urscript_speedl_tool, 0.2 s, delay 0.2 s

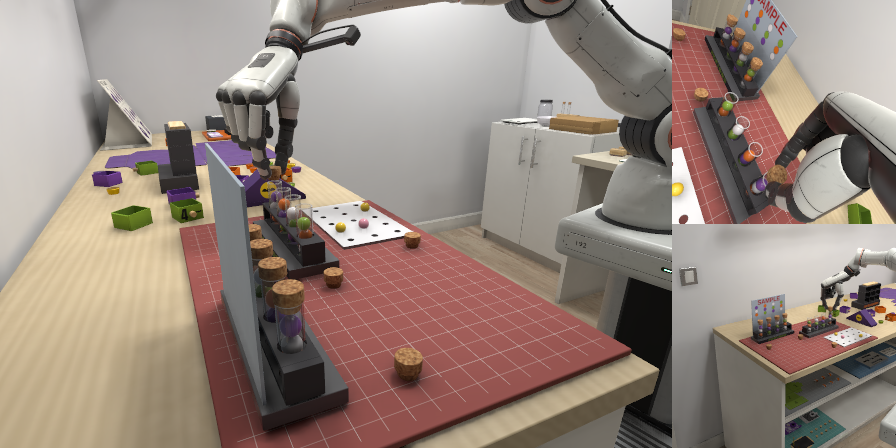R -111 146 685, -1 100 -2, -49 -2 -87, 10, tips 21 43 176, 22 84 178, 10 64 89, -15 60 80, -31 60 72. Camera 277, -1 35 94, 100 2 0

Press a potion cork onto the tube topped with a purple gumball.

speedl(in_tool([0.002, -0.003, 0.017, 0.00, 0.00, 0.00]), a=5)
rq_move(255)
set_thumb([0.008, 0.001, 0.002])
set_index([0.000, 0.000, 0.000])
set_middle([0.000, 0.000, 0.000])
set_ring([0.001, 0.007, -0.008])
set_little([0.000, 0.000, 0.000])
